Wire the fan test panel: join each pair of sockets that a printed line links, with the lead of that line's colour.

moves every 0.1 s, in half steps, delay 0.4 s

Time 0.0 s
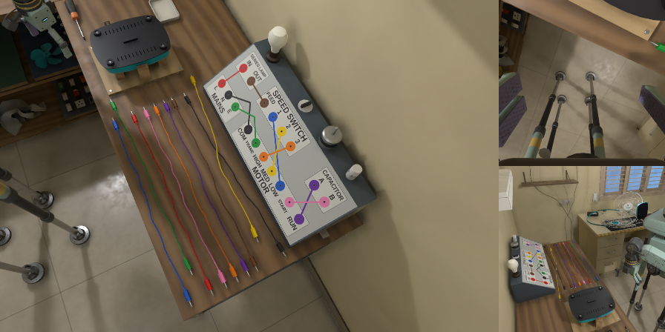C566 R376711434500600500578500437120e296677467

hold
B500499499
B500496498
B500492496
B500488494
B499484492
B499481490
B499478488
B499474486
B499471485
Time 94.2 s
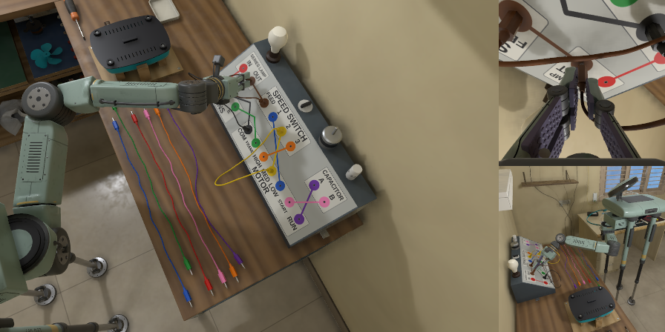C566 R516714414554553565416541536005e394695371

hold
R502506500
R506510503
R508516503500500502500e510496499
R509518505500500502500
R509518505
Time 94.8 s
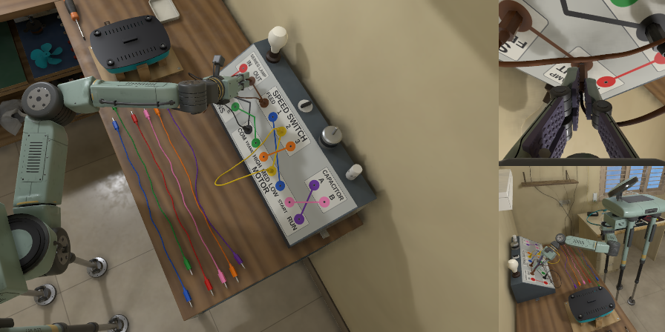C566 R516714414554553565416541536004e394695371

R509518505
R509520505
R509522505
hold
R511524505
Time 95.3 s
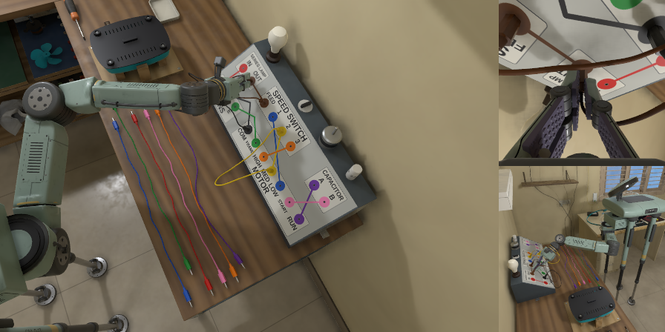C566 R517715415554552566416541536004e395694371

hold
hold
R506516503
R502510500
R500504498
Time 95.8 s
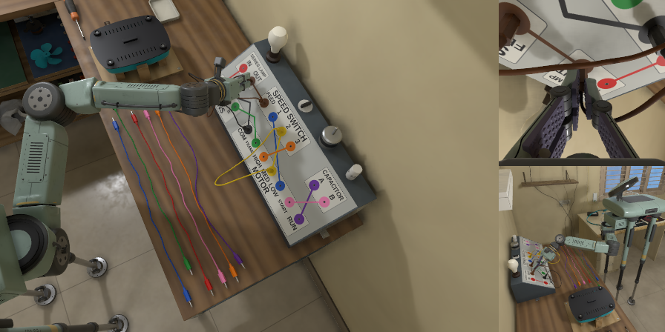C566 R517715415554551567416541536004e395695371

R498500498
R498500498
hold
hold
hold
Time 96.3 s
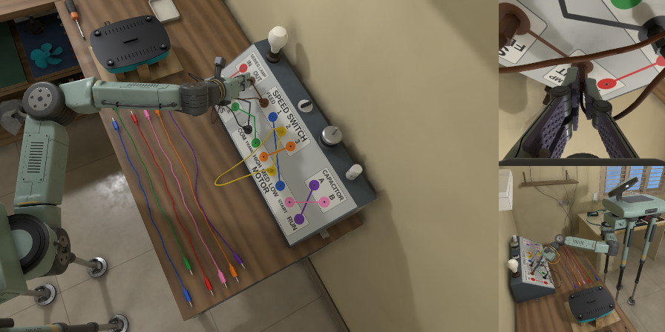C566 R517715415554552566416541536004e395695371

hold
hold
hold
hold
hold
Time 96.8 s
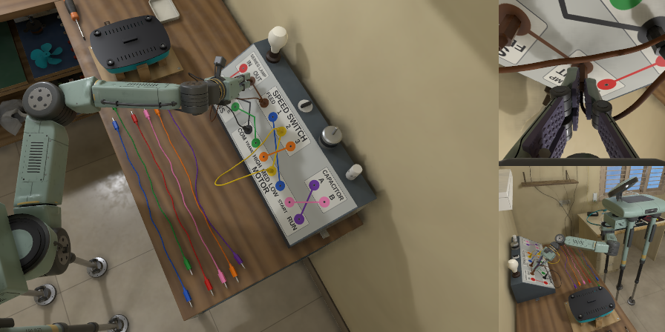C566 R517715414554553565416541536004e394694371

R498500498500500500512
hold
hold
hold
hold
hold
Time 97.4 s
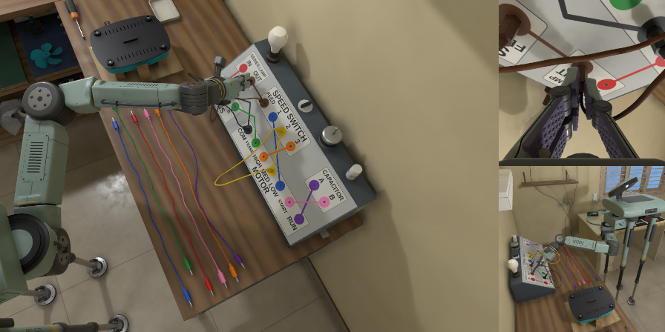C566 R517715414554553565416541536006e394694371

R491490491
R477474475
R465454454500500500503
R457438435500500500503
R462440413488496503500e476452483
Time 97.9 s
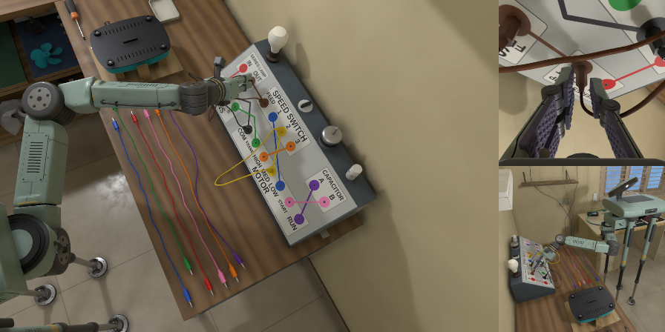C566 R517715414554553565416541536018e394694371

R471460390463492504500e502452484
R481484373449488506500e525462489
R486500363446486510500e544486499
R489508356448486510500e560506507
R492514360452486511500e560504505
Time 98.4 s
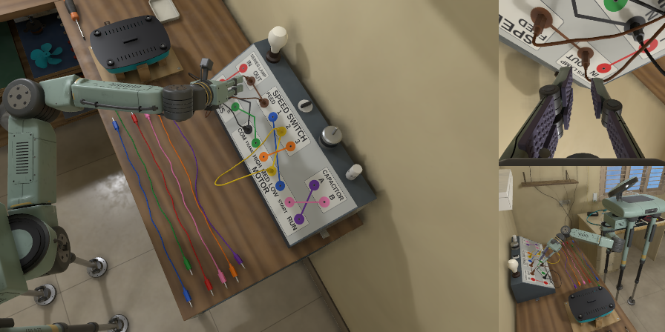C566 R508703400554555564416542534021e387687368

R494516360454484513500e561492497
R498518359456484513500e563488493
R507524358456484513500e570490490
R514526363458484513500e576494489
R522530362458482515500e584498486
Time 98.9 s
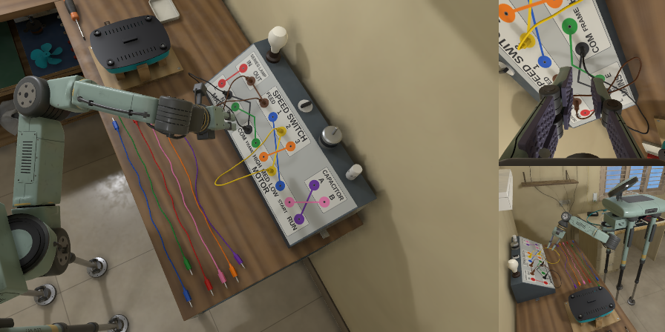C566 R504702365543581539411545504021e397683367

R530532365460482517500e589500480
R536538365462484518500e593508477
R541540372464484518500e592518474
R542544380466484516500e588526474
R541546388468486514500e580528473
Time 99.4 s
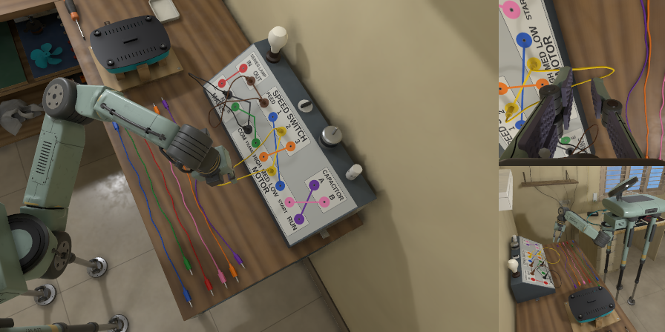C566 R506708329529595511408531476021e415681365

R538552402477490511500e568526474
R529558421487494507500
R521560444
R511558471
R505544489
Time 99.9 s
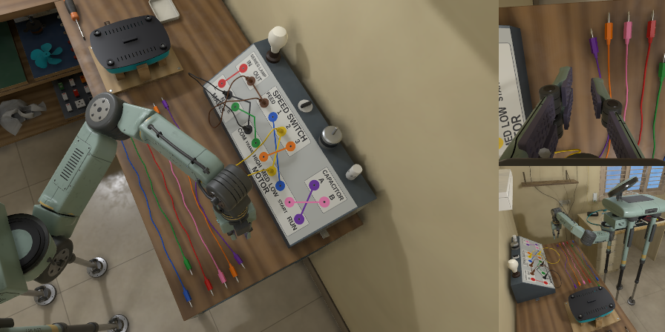C566 R516719296513598484410505457021e439685358

R500520496
hold
R500500500
hold
hold
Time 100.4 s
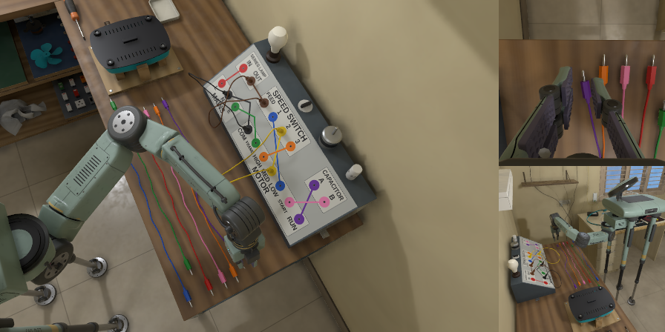C566 R521733283511597479411500454021e448692354

R495506507500492500500
R488514513500482500500e480496512
R486522514500476500500e474494515
R486528514500478500500e476500515
R486532514500486500500e480512516
R486536513e484516514
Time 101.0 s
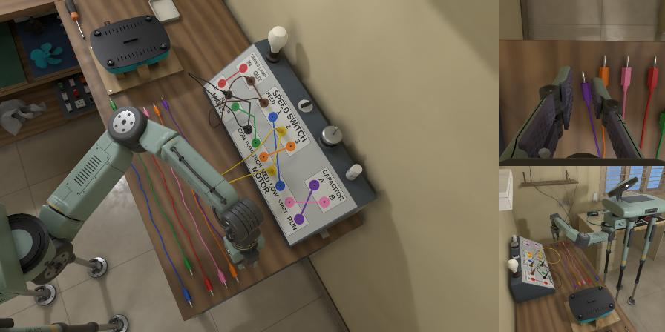C566 R521735283512597479412500452021e447692355

R491534509e489514511
R496530504e495512505
R500524502
R500518500
R500508500
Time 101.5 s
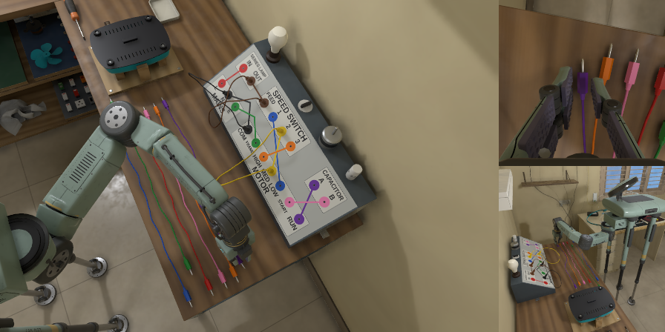C566 R517742287515597481420500439021e442693359

hold
R500502500500500500487
hold
hold
hold
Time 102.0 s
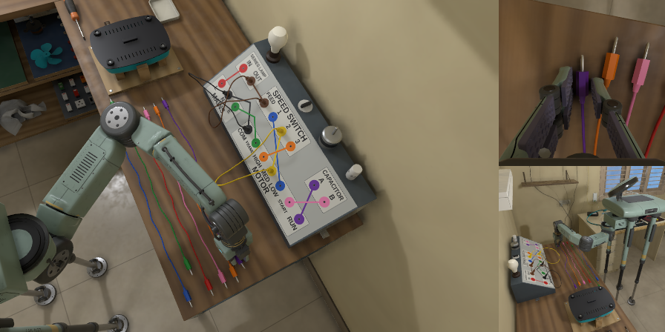C566 R517748287515597481420500440021e441696360

hold
hold
hold
hold
R500472500
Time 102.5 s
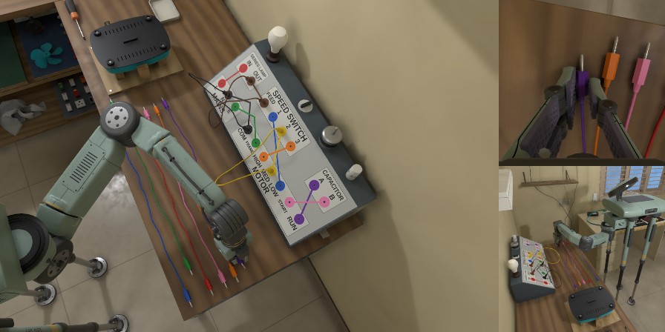C566 R517748287515597481420500440013e441696360

R500442500
R500414502496492502500e495460491
R502406504492482501500e489452491
R500422504487466505500
R496448502481450506500
R496466502475442507500
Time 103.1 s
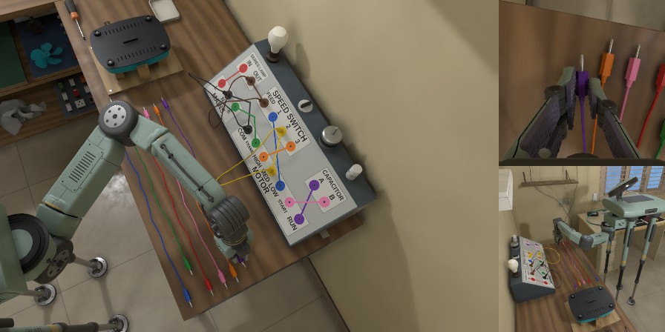C566 R517740287515597481421500439013e441694359

R496474500473442509500e468492512
R500478500473444511500e471488509
R504480498473444511500
R506482499472444513500
R510482501472444515500
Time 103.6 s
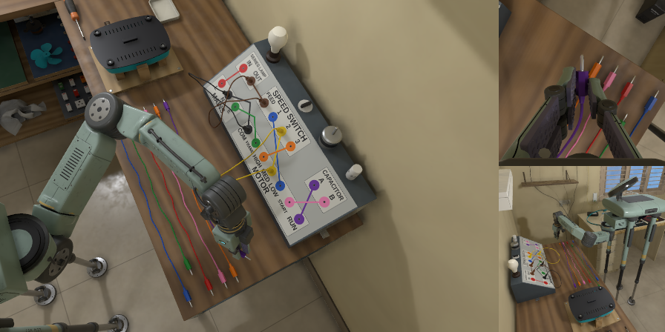C566 R516723288520594472450485414013e436686360

R516482502470446517500e483494504
R520484504470446517500e484490502
R523484507470450517500e490494501
R529484509468450518500e492496501
R535486514467450520500e500504502
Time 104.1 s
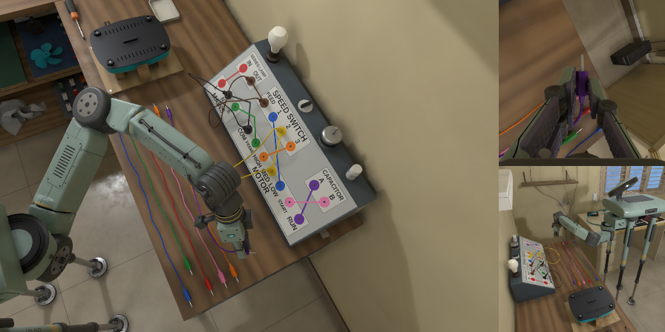C566 R518718288526588461502459409013e429684362

R538488517467450522500e511526505
R542490517465450524500e515530506
R546492521465452524500
R549492526465454524500
R555496531465456526500
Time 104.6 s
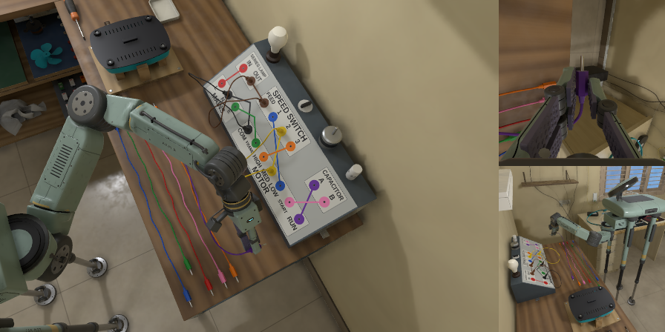C566 R525714290532580450549441436013e427683362

R560508535469462525500
R560522537476470519500e527518493
R556536539487482511500
R546546536
R537546528
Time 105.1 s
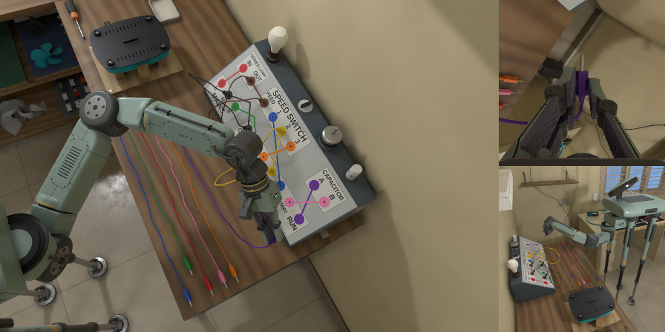C566 R538712297537571440581443483013e431689363

R528538519
R515522510
hold
hold
hold
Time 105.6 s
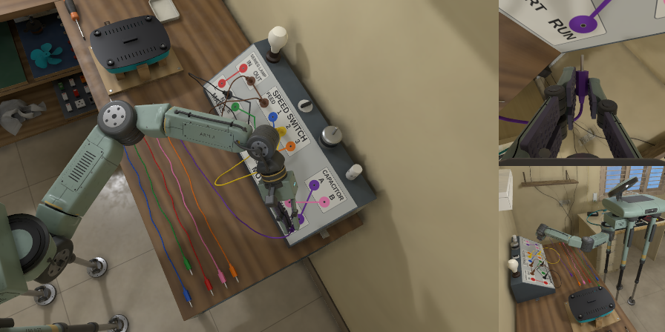C566 R551722306539568438585448497013e439696361

hold
R503506506
R509512513
R509514513
R507510509
R505506507
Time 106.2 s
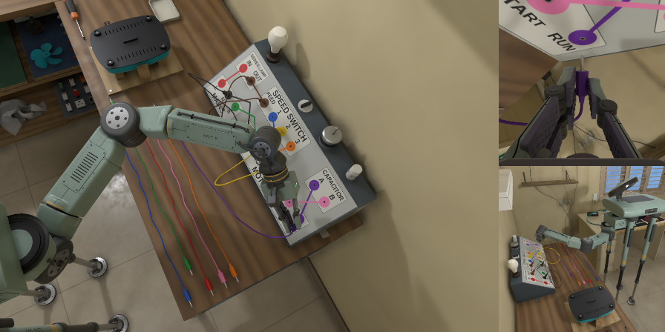C566 R552724307539569439585448496013e441698361

R505506507
R504506504
R502504502e498494500
hold
hold
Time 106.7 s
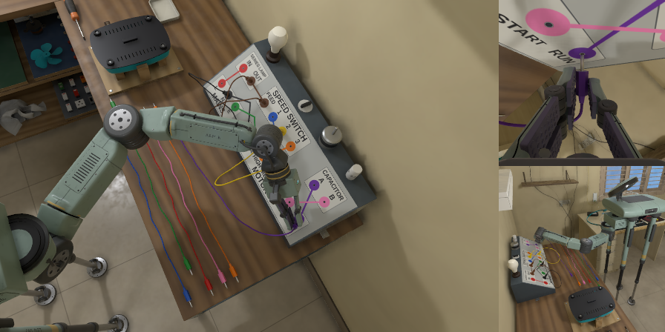C566 R554727309539569439585448496013e442700360

hold
R501502506
R501502510
R500500514
R502502518
R502502518
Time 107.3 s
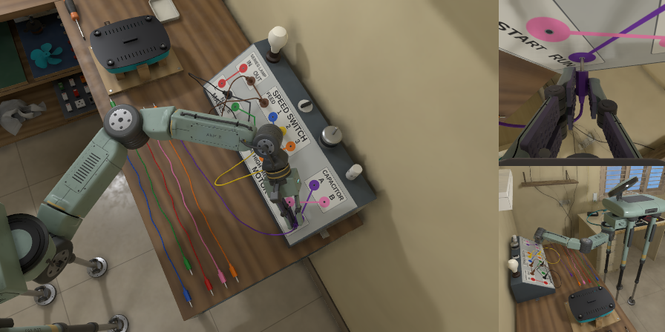C566 R554728310539568438585448496013e442700360

R502504516504496500500
R501504510516490500500
R501504506528482499500
R500502502534478498500
R500502500532480500510
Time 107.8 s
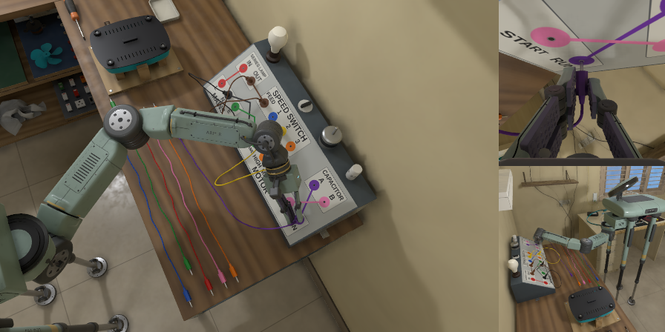C566 R554727313539568438585448496013e442700360

R500502500522488501505
hold
hold
R500498500502498500500
R495490493514492500500e495474491
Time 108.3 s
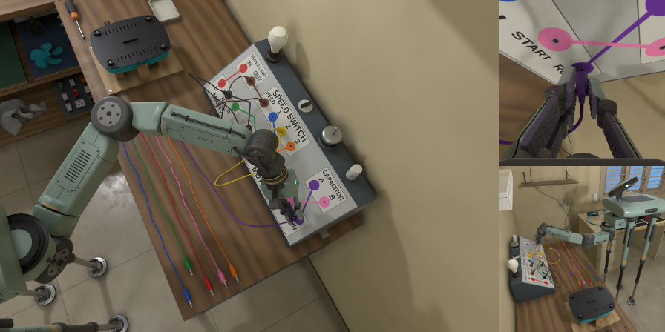C566 R554727313547577457585447497013e438687359

R487482488524486499500e493464487
R489482489518488498500e499480492
R494490497
hold
Re502506502
